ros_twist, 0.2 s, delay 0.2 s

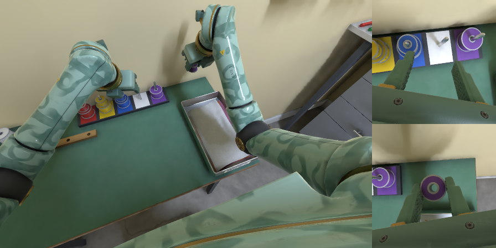R 598 -219 143, 49 8 -87, 16 -99 0, 34. L 586 25 119, 47 -17 -86, -32 -95 1, 57. Base. Head -20 57. Camera 146 -24 524, 51 -19 -84, -35 -94 0

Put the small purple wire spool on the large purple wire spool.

right_twist: {linear: {x: 0.009, y: 0.048, z: -0.002}, angular: {x: 0.01, y: 0.00, z: 0.03}}
right_gripper: {position: 0.000}
left_twist: {linear: {x: -0.008, y: 0.154, z: -0.001}, angular: {x: -0.02, y: -0.02, z: 0.22}}
left_gripper: {position: 0.061}
cmd_vel: {linear: {x: 0.000, y: 0.000}, angular: {z: 0.00}}
head: {pan: 0.00, tilt: 0.00}
